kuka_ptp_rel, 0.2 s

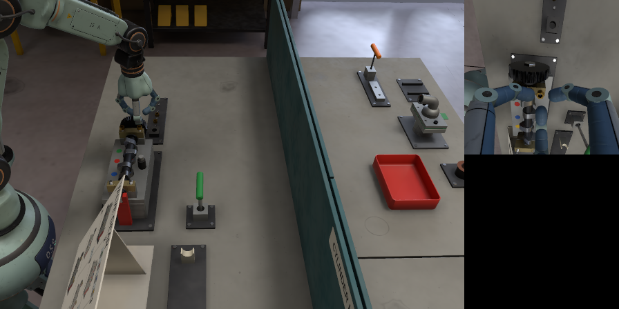R joints -41 9 112 -6 53 70, 313 269 176, 0 0 -100, 90 -44 0, 23, tips 0 -20 133, 17 10 132, -17 9 132. Torso joints 285. Base. Camera 497 -758 977, 6 73 -68, 100 -6 3

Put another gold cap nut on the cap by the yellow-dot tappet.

PTP_REL {A1 -2.87, A2 3.51, A3 -4.56, A4 -0.25, A5 1.26, A6 8.75}
GRIP(23.5)
